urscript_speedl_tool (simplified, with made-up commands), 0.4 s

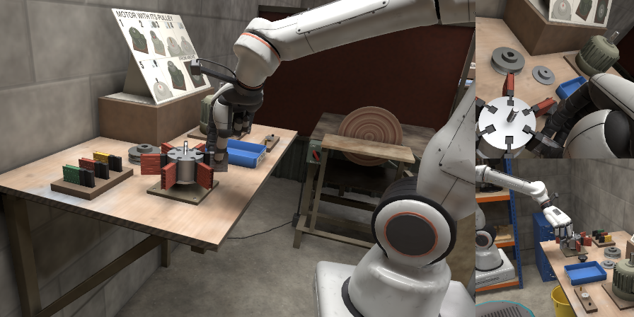R -25 291 795, -9 100 -2, -20 0 98, 6, tips 21 52 176, 34 79 179, 10 79 177, -14 58 85, -30 58 77. Base. Camera 1185, 3 35 93, 100 -8 0

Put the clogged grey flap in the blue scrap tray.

speedl(in_tool([-0.004, 0.037, -0.177, 0.00, 0.00, 0.00]), a=5)
rq_move(255)
set_thumb([0.000, 0.000, 0.000])
set_index([0.000, 0.000, 0.000])
set_middle([0.000, 0.000, 0.000])
set_ring([-0.002, 0.002, -0.008])
set_little([-0.001, 0.003, -0.008])
set_base([0.000, 0.000, 0.000])
